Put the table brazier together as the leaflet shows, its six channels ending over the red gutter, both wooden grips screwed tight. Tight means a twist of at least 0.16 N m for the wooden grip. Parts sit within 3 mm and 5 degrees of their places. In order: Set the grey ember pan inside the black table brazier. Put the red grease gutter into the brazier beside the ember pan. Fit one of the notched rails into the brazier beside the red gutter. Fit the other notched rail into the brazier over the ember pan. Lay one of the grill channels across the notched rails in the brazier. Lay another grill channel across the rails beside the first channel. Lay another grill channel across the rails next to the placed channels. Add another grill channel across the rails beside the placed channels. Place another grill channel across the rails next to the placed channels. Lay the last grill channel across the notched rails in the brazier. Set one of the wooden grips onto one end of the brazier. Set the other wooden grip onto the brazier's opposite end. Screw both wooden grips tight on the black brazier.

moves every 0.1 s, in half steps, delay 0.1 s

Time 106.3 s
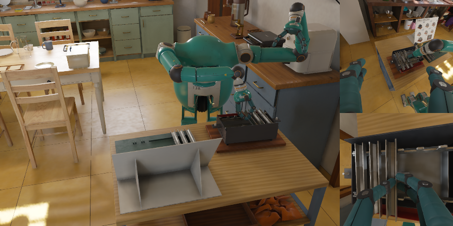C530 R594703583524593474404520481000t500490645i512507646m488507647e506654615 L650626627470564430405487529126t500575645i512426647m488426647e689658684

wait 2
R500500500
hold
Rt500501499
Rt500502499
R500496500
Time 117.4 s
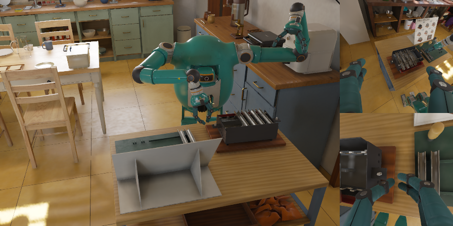C530 R536703574526594478405521476006t500488645i512510647m488511647e457657620 L650626627470564430405487529126t500575645i512426647m488426647e689658685

R410546485503496501500e438514533
R411546486
R416542486500498500500
R431532489500496500500
R452524493
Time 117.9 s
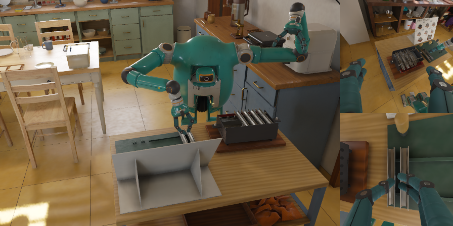C530 R513715570527594480406521473006t500488645i512510647m488511647e441662629 L649626627470564430405487529126t500575645i512426647m488426647e689658684

R475514496
hold
hold
hold
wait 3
R500516500
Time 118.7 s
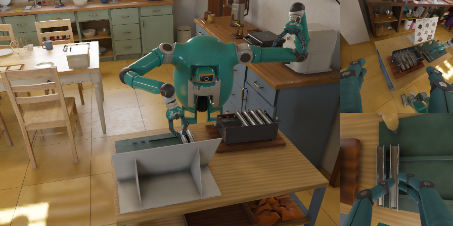C530 R508717569527594480406521472006t500488645i512510647m488511647e438663632 L650626627470564430405487529126t500575645i512426647m488426647e689658684

R499532498501500497500
R499536498
R500530500t500503500i500496500m500496500
R503518501t500504500i500495500m500495500
R503506501t500499500i500495500m500495500
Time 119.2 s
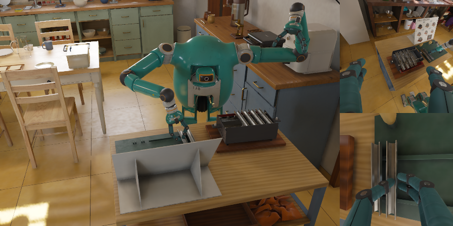C530 R508725569528594481407522472003t500489645i512509647m488509647e438667632 L650626627470564430405487529126t500575645i512426647m488426647e689658684

Rt500502499i500498499m500498499
Rt500511495i500492496m500493496
Rt500516493i500490495m500490495
hold
R500498500
R500494500i500490495
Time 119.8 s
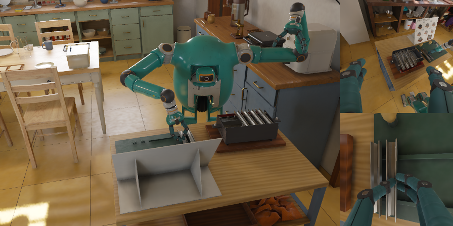C530 R509725569528594481407522472000t500491645i512507646m488507646e438667632 L650626627470564430405487529126t500575645i512426647m488426647e689658684

R500484500
R500458500
R500440500e498464497
R500436500t500514493i500489495m500489495
R500446500t500516492i500488494m500487494
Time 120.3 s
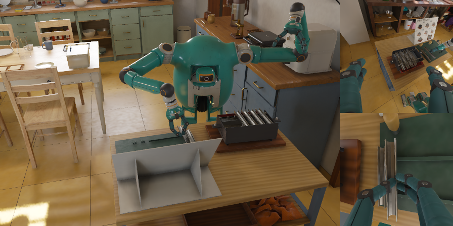C530 R509715569528594480406522472000t500491645i512506646m488507646e438663632 L650625627470564430405487529126t500575645i512426647m488426647e689658684

R500468500t500518490i500486493m500486493
Rt500519490i500485493m500485493
hold
hold
R524484505500502500500
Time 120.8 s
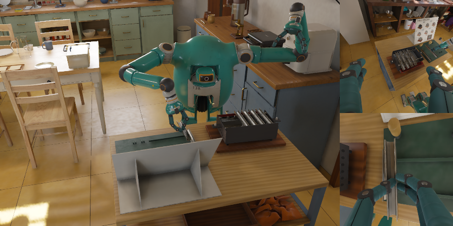C530 R509710569528594481406522472000t500491644i512506646m488507646e437659632 L650626627470564430405487529126t500575645i512426647m488426647e689658684

R552468510
R574454513498504501500
R585446516
R591442517500504500500
R593442518500506500500
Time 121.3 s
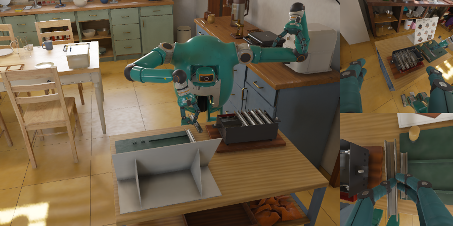C530 R526699572527594479406521475000t500491644i512506646m488507646e446656625 L650626627470564430405487529126t500575645i512426647m488426647e689658684

R595448517498506501500e572464465
R598456518498504501500e577464470
R601474520498504501500e582476474
R606492520497504499500e588488477
R603516519499504498500e588502480
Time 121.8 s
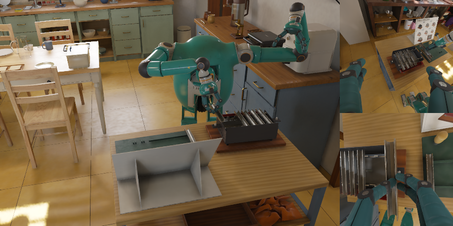C530 R555689578525594476404520479000t500491644i512506646m488507646e471647615 L650626627470564430405487529126t500575645i512426647m488426647e689658685

R598532518499504498500e584510486
R575534514498504501500
R553524511
R527516507
R510504501
